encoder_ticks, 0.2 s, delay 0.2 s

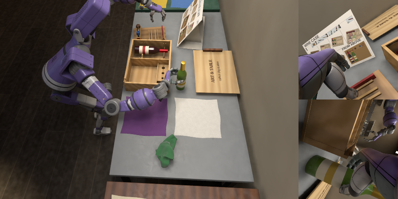R joints 81 46 -23 78 108 -58 -131, 692 -252 115, 92 24 -32, -26 97 0, 51, tips 16 16 124, 21 81 125, 4 82 125, -12 82 122. L joints 137 59 -85 97 75 -71 36, 619 271 171, 7 -1 -100, -100 7 -7, 60, tips 15 -9 124, 21 -85 125, 4 -84 125, -13 -86 122. Torso joints 290. Base. Camera 452 -1133 1202, 2 56 -83, 99 -10 -4
2973,2575,1788,2940,3276,1388,559,51,16,16,124,21,81,125,4,82,125,-12,82,122,3612,2721,1082,3147,2903,1240,2454,60,15,-9,124,21,-85,125,4,-84,125,-13,-86,122,290,0,0,2048

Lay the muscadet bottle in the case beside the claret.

3021,2593,1768,2952,3283,1383,601,36,20,68,102,20,47,116,5,64,120,-12,74,121,3612,2722,1083,3149,2904,1240,2454,60,15,-9,124,21,-85,125,4,-85,125,-13,-86,122,290,0,0,2048
